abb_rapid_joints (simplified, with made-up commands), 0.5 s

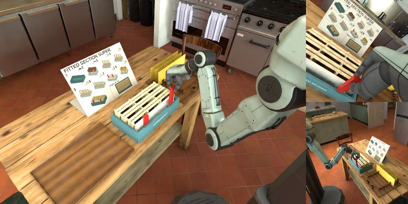R joints 1 13 128 19 -106 -19, 558 71 204, 3 2 -100, 88 48 4, 3, tips 19 40 148, 21 70 150, 8 53 82, -13 49 74. Torso joints 617. Base. Camera -170 447 871, 68 -25 -69, -32 -95 2
MoveAbsJ [1.4,13.4,128.5,19.2,-105.9,-18.5], v10, fine, tool0;
g_MoveTo 2.6;
Set_thumb [19.4,40.1,148.2];
Set_index [21.4,70.5,149.8];
Set_middle [8.0,53.1,82.5];
Set_ring [-13.2,48.8,73.6];
Set_torso [617.0];
Set_base [0.0,0.0,0.0];

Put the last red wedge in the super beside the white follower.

MoveAbsJ [2.3,14.0,128.1,20.5,-106.5,-18.0], v20, fine, tool0;
g_MoveTo 0.0;
Set_thumb [20.3,48.1,145.5];
Set_index [22.7,61.7,146.7];
Set_middle [8.0,53.2,77.1];
Set_ring [-13.3,50.3,68.7];
